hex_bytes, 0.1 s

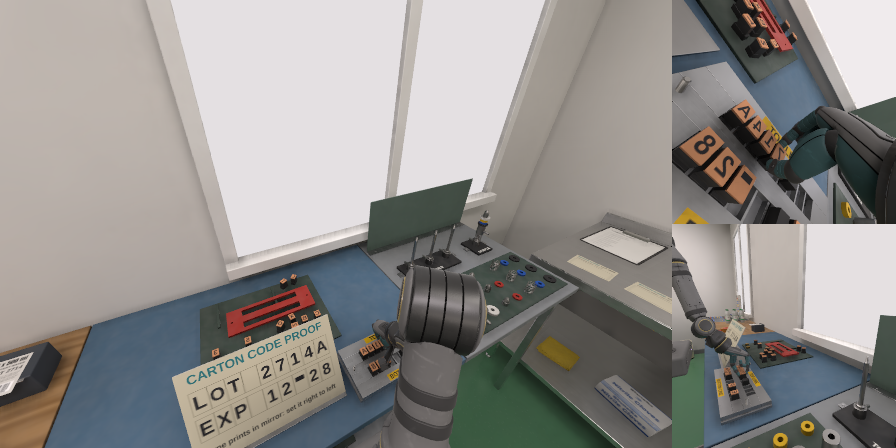R 139 695 456, 13 98 11, -46 -4 89, 9, tips 12 24 104, 13 53 105, 6 37 53. Base. Head -26 31. Camera 742, 0 52 85, 100 0 0

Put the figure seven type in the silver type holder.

8007FF7FA800800800E987FA7CC80D7F983A813800800800800800800800800
